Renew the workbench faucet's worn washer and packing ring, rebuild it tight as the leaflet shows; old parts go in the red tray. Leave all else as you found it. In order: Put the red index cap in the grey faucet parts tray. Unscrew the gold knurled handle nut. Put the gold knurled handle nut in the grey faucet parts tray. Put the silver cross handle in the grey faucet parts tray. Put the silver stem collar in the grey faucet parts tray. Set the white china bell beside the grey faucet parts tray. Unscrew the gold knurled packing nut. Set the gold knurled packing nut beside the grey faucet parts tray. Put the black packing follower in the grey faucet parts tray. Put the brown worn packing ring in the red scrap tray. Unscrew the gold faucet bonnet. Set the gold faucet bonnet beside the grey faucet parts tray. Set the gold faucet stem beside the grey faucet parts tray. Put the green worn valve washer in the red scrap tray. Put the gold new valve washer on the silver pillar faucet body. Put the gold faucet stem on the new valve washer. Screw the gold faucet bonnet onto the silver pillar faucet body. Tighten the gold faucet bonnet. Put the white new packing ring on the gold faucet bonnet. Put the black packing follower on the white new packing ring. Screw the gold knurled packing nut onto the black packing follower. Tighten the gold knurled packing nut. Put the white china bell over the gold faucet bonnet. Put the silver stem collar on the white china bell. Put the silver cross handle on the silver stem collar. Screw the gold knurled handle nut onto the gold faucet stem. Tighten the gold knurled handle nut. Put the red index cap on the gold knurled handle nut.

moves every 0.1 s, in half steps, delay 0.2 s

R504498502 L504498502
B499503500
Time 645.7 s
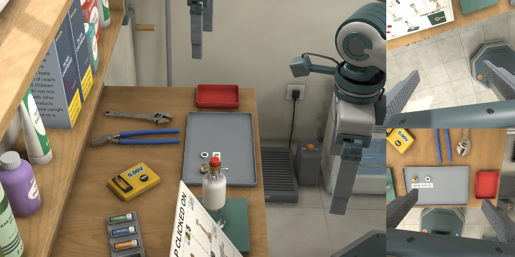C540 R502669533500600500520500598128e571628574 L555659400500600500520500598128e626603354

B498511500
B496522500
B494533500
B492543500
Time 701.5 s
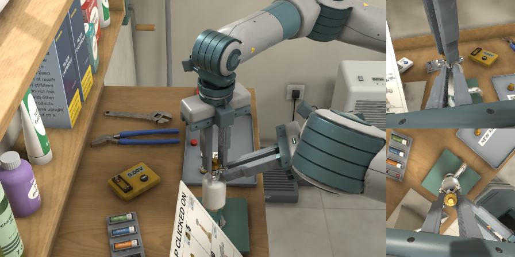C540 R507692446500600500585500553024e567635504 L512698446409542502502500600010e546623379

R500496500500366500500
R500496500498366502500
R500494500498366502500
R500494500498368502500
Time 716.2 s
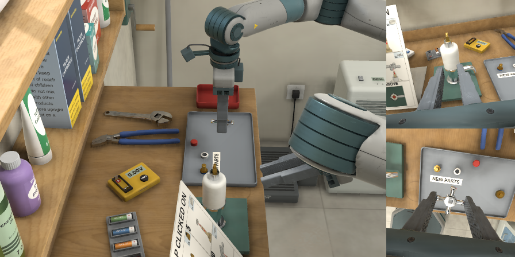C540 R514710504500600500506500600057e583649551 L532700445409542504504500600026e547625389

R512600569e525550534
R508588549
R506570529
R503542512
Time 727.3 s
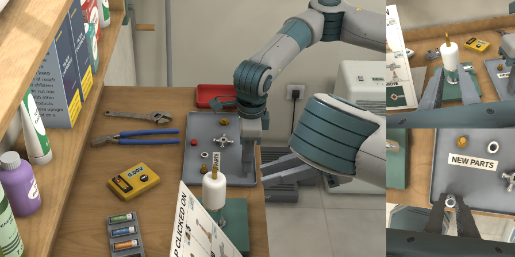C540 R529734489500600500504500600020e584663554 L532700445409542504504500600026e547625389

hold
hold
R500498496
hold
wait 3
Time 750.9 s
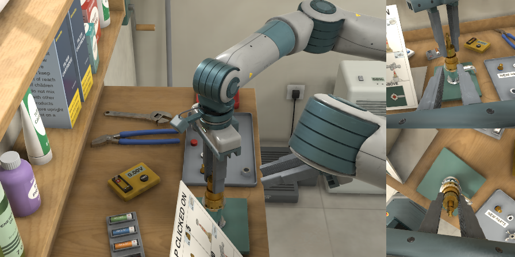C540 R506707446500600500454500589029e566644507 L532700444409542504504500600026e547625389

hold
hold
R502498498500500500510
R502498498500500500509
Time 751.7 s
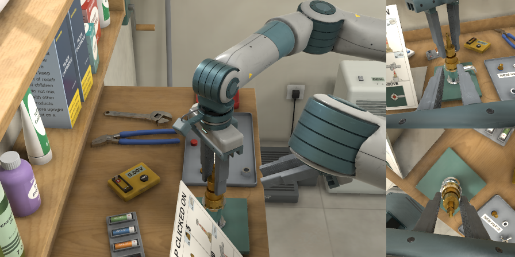C540 R506707446500600500448500585038e566644507 L532700444409542504504500600026e547625389

R502498500500590500500
R502498500500622500500
R502498500500638500500e502486494
R502498500500644500500
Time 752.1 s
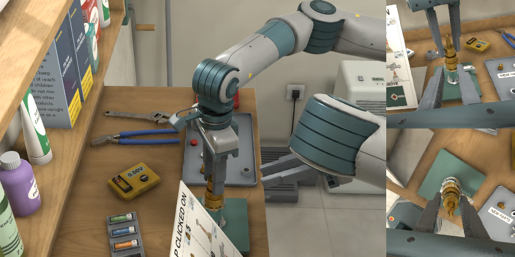C540 R506707446500600500474500597038e566644507 L532700444409542504504500600026e547625389

R504496500500648500500
R504498500500648500500
R502498500500648500500
R502498500500648500500
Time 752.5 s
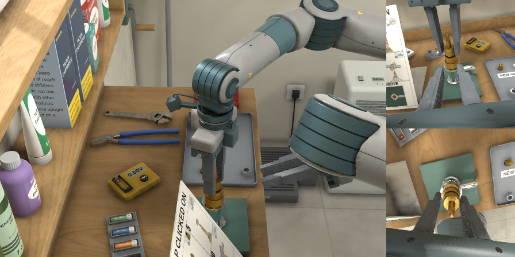C540 R506707446500600500550500587038e566641506 L532700444409542504504500600026e547625389

R502498500500648500500
R504498500500648500500
R504498500500648500500
R502496500500648502500e503480492
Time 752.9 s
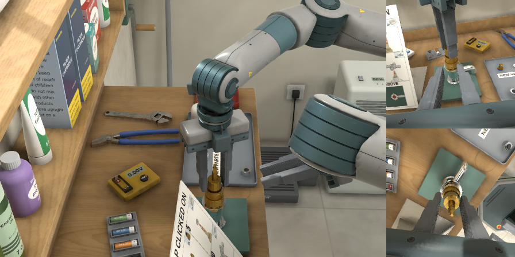C540 R506707446500600500597500523038e567639506 L532700444409542504504500600026e547625389

R502498500500648502500
R502498500500648502500
R504498500500648500500
R502496500500648500500
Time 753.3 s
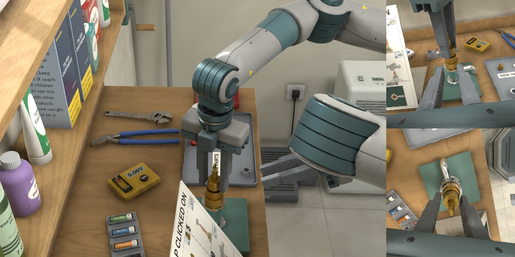C540 R506707446500600500583500445038e567636505 L532700444409542504504500600026e547624389

R502498500500648500500
R502498500500648500500
R502498500500648500500e505478486
R502498500500648502500
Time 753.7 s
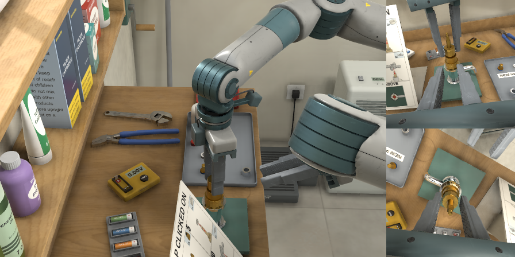C540 R506707446500600500517500402038e568633504 L532700444409542504504500600026e547625389

R504498500500648500500
R504498500500648500500
R502498500500648500500
R502498500500648500500
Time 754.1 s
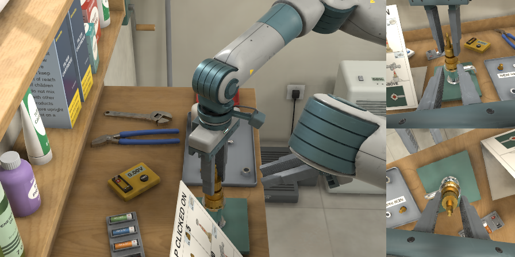C540 R506707446500600500440500420038e569628503 L532700444409542504504500600026e547624389

R502496500500648500500
R502496500500648500500
R502498502502642500500
R502498500502604500500e506484476
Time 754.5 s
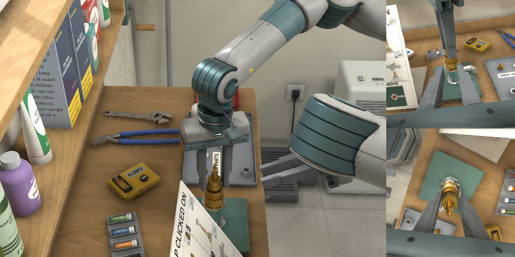C540 R506707446500600500401500488038e570624501 L532700444409542504504500600026e547624389

R504498500500560500500
hold
R502498500500508500462
R502498500
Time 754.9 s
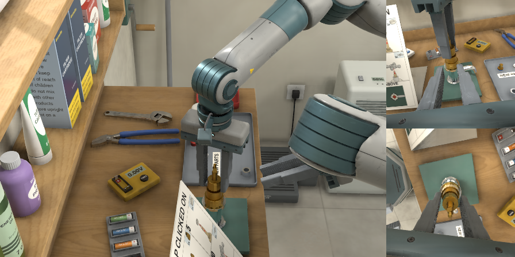C540 R506707446500600500409500541038e571621498 L532700444409542504504500600026e547625389

hold
hold
R502498500500492500500
R502498500500454500500
R502498500500408500500
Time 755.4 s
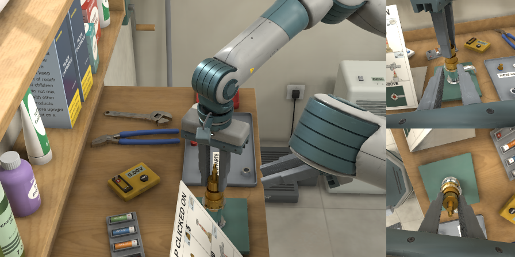C540 R506707446500600500410500543029e572620498 L532700444409542504504500600026e547625389

R502498500500374500500
R502498500500358500500
R502498500500350500500
R500498500500348500500
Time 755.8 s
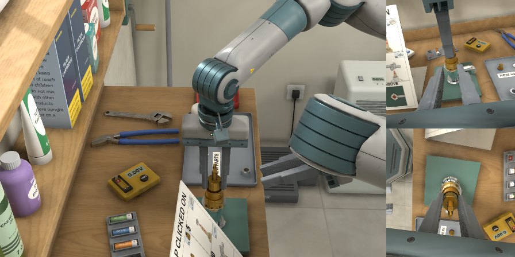C540 R507707446500600500400500497029e571623499 L532700444409542504504500600026e547625389

R500498500500348500500
R500498500500348500500
R500498500500346500500e492528505
R498498500500346500500
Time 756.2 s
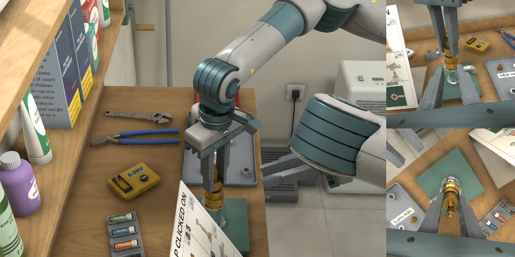C540 R507707446500600500435500424029e569627502 L532700445409542504504500600026e547625389

R498498500500346500500
R498498500500348500500
R498498498500348500500
R498498498500346500500
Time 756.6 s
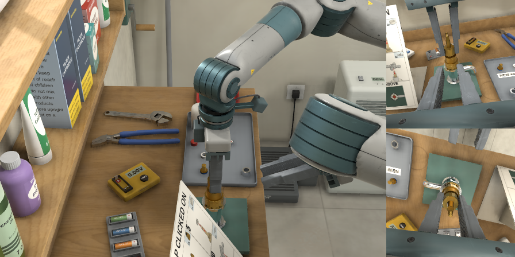C540 R507707446500600500513500401029e569631504 L532700445409542504504500600026e547625389

R498498498500346500500
R498498498500346500500
R498498496500346500500
R500498496500348500500
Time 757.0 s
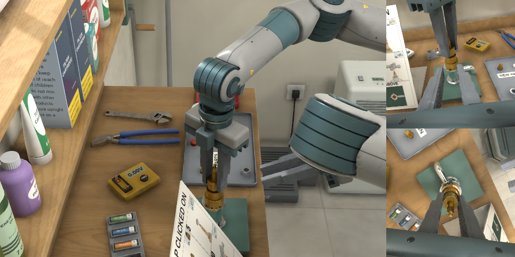C540 R507707446500600500582500443029e568635506 L532700445409542504504500600026e547625389

R500498496500348500500e494520496
R500498496500346500500
R500498496500346500500
R502498496500346500500
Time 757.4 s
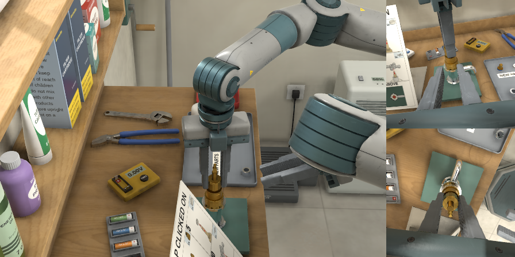C540 R506707446500600500598500522029e567639507 L532700445409542504504500600026e547625389

R502498496500346500500
R502498496500346500500
R502498496500348500500
R502498496500348500500
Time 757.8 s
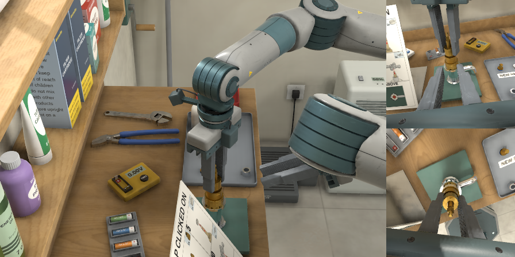C540 R506707446500600500548500587029e566641507 L532700445409542504504500600026e547625389

R502498498500346500500e496512494
R502498498500354500500
R502498498500392500500
hold
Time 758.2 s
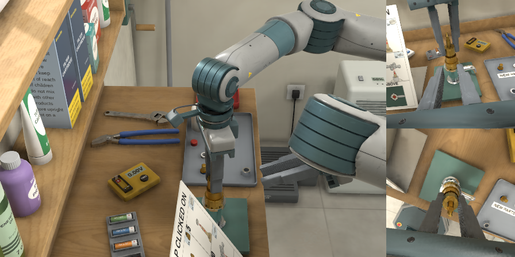C540 R506707446500600500468500595029e566643507 L532700444409542504504500600026e547625389

hold
hold
hold
hold
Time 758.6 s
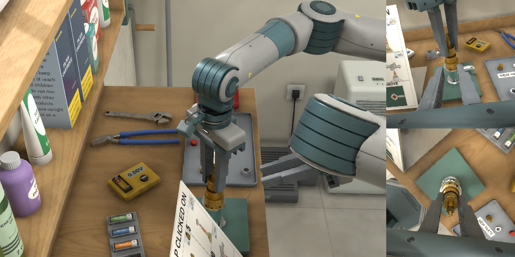C540 R506707446500600500437500577029e566644507 L532700444409542504504500600026e547625389

R502498500500500500510
R502498500500500500509
hold
hold
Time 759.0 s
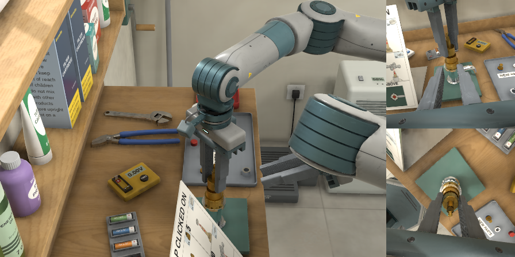C540 R506707446500600500436500577039e566644507 L532700444409542504504500600026e547625389

R504498500500506502500
R504498500500546502500
R502498500500590500500
R502498500500626500500
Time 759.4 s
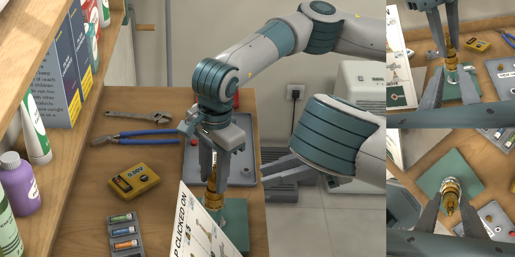C540 R506707446500600500438500578038e566644507 L532700444409542504504500600026e547625389

R502498500500642500500
R502498500500648500500
R504498500500652500500e502484494
R504498500500652500500
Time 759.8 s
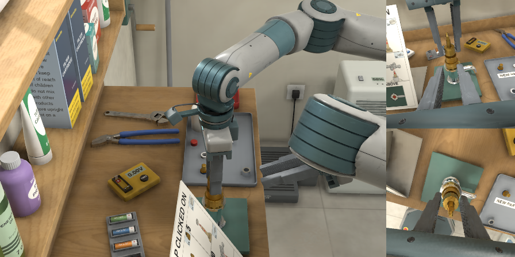C540 R506707446500600500499500600038e566643507 L532700444409542504504500600026e547625389

R502498500500652500500
R502496498500652500500
R502498500500652500500
R502498500500652502500
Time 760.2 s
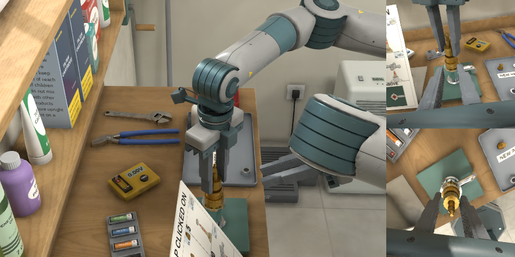C540 R506707446500600500573500568038e566640506 L532700444409542504504500600026e547625389

R504498500500652502500
R502498500500652502500
R502496500500652500500
R502498500500652500500e505482490
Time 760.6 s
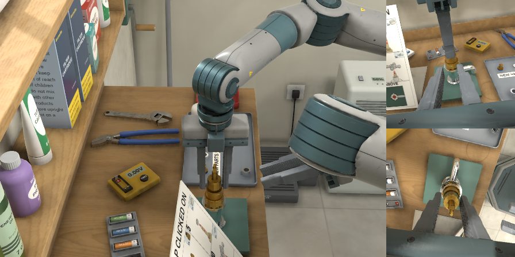C540 R506707446500600500600500491038e567638506 L532700444409542504504500600026e547625389

R502498500500652500500
R504498500500652502500
R504498500500652502500
R504498500500652502500
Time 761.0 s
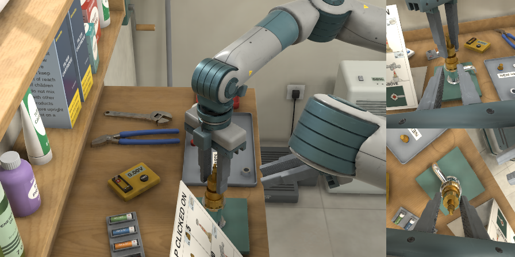C540 R506707446500600500560500420038e568635505 L532700444409542504504500600026e547625389

R502498500500652500500
R502496500500652500500
R502498500500652500500e505478482
R502498500500652500500
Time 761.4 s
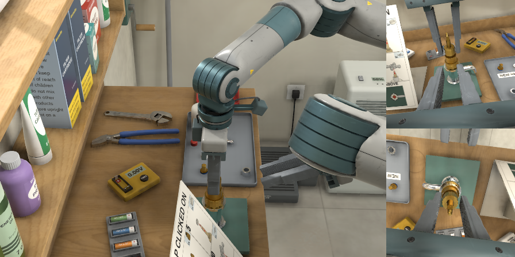C540 R506707446500600500481500402038e568631504 L532700444409542504504500600026e547625389

R502496500500652502500
R504498500500652500500
R502498500500652500500
R502498500500652500500
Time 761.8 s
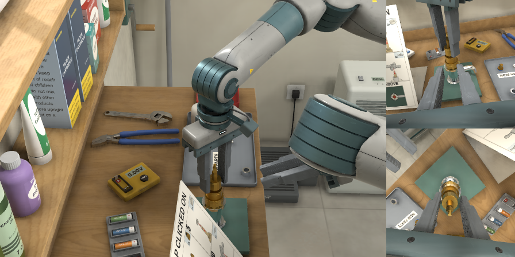C540 R506707446500600500415500448038e570627502 L532700444409542504504500600026e547625389

R502498500500646500500
R502496500500606500500
R504498500500562500500
hold
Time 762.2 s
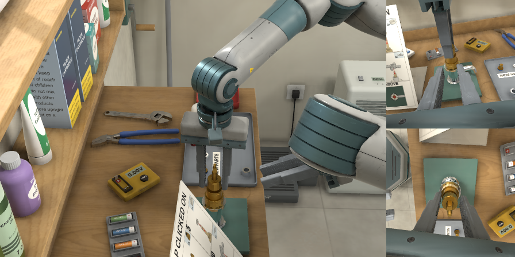C540 R506707446500600500404500527038e571622499 L532700444409542504504500600026e547625389

R502498500500508500462
R502498500
hold
hold
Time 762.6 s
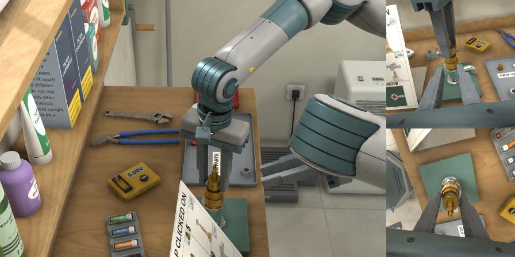C540 R506706446500600500410500543029e571621498 L532700444409542504504500600026e547625389

R502498500500492500500
R502498500500454500500
R502498500500408500500
R502498500500374500500
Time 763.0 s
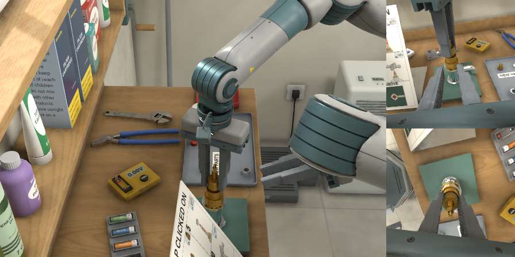C540 R506706446500600500409500541029e571621498 L532700444409542504504500600026e547625389

R502498500500358500500
R502498500500352500500e491530513
R500498500498350500500
R500498500498348500500
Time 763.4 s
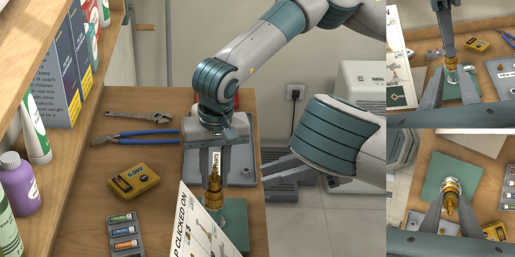C540 R507706446500600501403500476029e570625500 L532700444409542504504500600026e547625389

R500498500498348500500
R498498500500348500500
R498498500500348500500
R498498500500348500500
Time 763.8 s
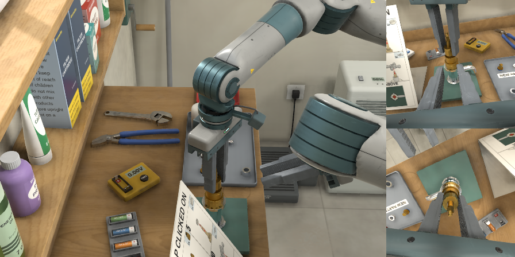C540 R507706446500600500452500412029e569629503 L532700445409542504504500600026e547625389

R498498498498348500500
R498498498498348500500e494524502
R498498498500348500500
R498498498500348500500
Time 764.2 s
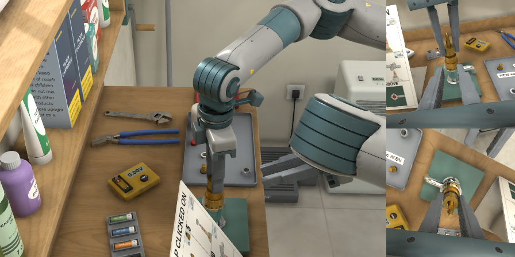C540 R507706446500600500533500406029e568633505 L532700445409542504504500600026e547625389

R498498498500348500500
R500498496500348500500
R500498496500348500500
R500498496500346500500
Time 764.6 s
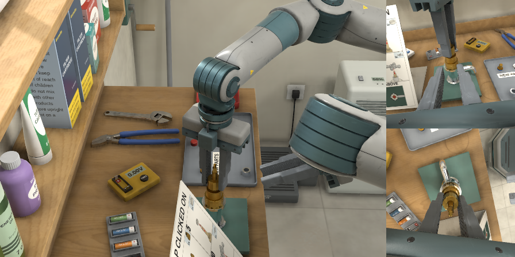C540 R507706446500600500592500461029e567636506 L532700445409542504504500600026e547625389

R500498496500346500500
R500498496500348498500
R502498496500348498500
R502498496500348498500e496514494
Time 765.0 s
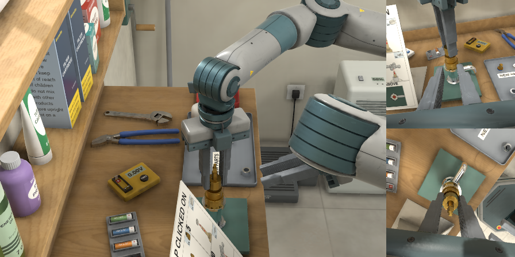C540 R506706446499600500590500543029e567639507 L532700445409542504504500600026e547625389

R502498496500348498500
R502498496500348498500
R502498498500348500500
R502498498500348500500
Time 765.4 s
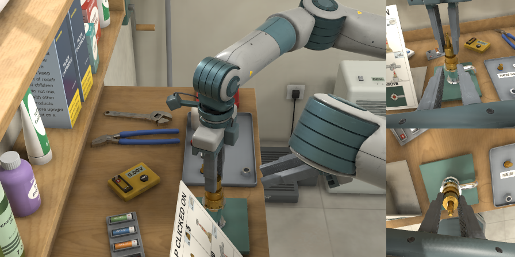C540 R506706446499600500529500596029e566641507 L532700445409542504504500600026e547624389

R502498498502354500500
R502498498502394500500
R502498498502438500500
hold
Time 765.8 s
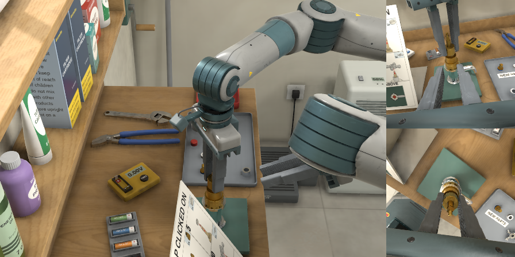C540 R506706446500600499451500587029e566644507 L532700444409542504504500600026e547625389

hold
hold
hold
R502498500502500500510
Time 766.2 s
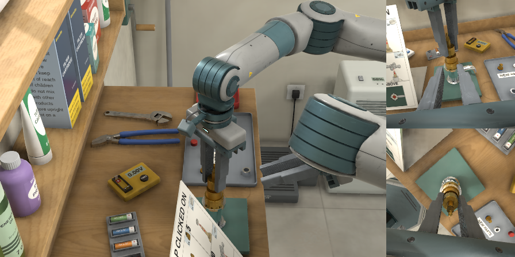C540 R506706446500600499436500577029e566644507 L532700445409542504504500600026e547625389

R502498500502502500509
R502498500502508500500
R504498500500544500500
R504498500500586500500
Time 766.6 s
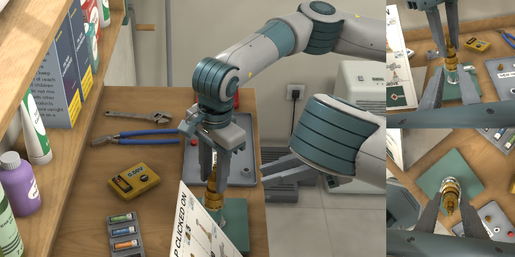C540 R506706446500600500436500577038e566644507 L532700444409542504504500600026e547625389

R504498500500618500500
R502498500500634500500
R502498500500640500500e502486494
R502498500500642502500
